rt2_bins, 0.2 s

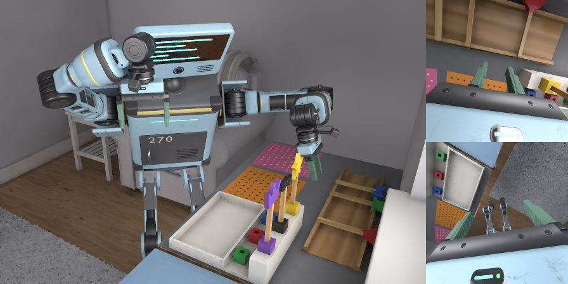R 476 -107 372, 0 0 -100, 0 -100 0, 110. L 455 446 145, 21 25 -95, 76 -65 -1, 40. Base. Camera 1472 -105 774, -89 17 -42, 18 98 1

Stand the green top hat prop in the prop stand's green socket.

0 128 128 128 128 128 128 0 127 152 116 106 146 127 162 128 128 128
